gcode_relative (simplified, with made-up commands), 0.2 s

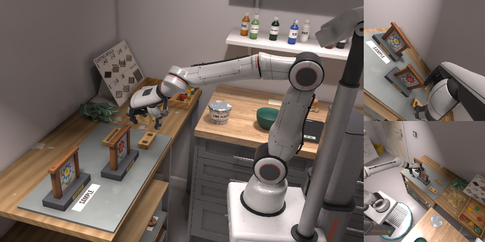R 533 -180 255, -4 -37 -93, 97 -22 5, 45, tips 21 20 177, 21 112 178, 9 62 105, -14 57 94, -31 55 85. Base. Camera 350 1090 981, 3 -87 -48, -100 -6 6

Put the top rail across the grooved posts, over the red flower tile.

M2
